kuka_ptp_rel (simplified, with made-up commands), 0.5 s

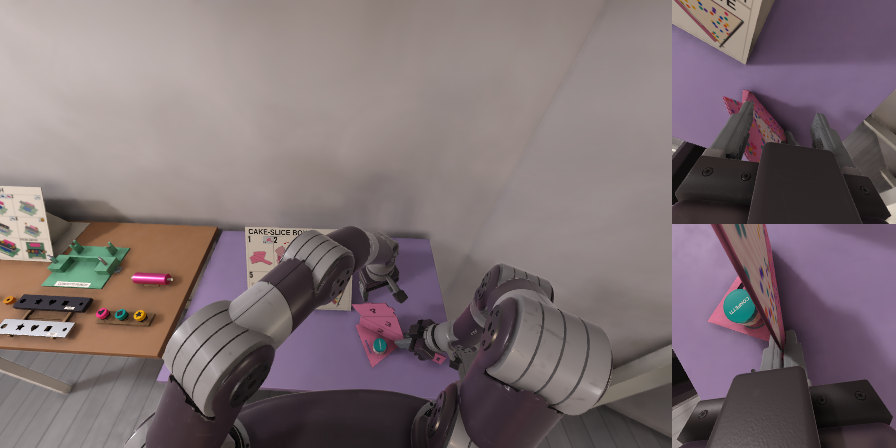R joints 32 26 88 62 81 34 -172, 336 -218 24, 28 49 -83, 86 -51 -1, 6. L joints -42 42 39 54 0 38 57, 440 -148 145, 8 -7 -99, 26 -96 9, 71. Torso joints 780. Base. Camera 21 -5 884, 68 -3 -73, -5 -100 0

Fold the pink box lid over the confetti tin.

R: GRIP(0.0)
L: PTP_REL {A1 -1.14, A2 -10.65, A3 8.44, A4 10.53, A5 -0.75, A6 -10.88, A7 2.27}
